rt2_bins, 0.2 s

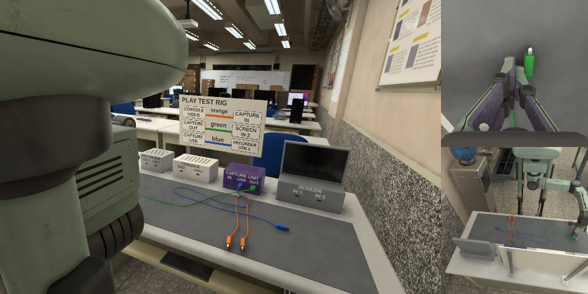R 644 364 29, 0 0 -100, 96 -28 0, 0. Base. Camera 39 -276 435, 90 33 -28, 36 -93 5

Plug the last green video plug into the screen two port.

0 131 127 127 128 128 128 255 128 128 128
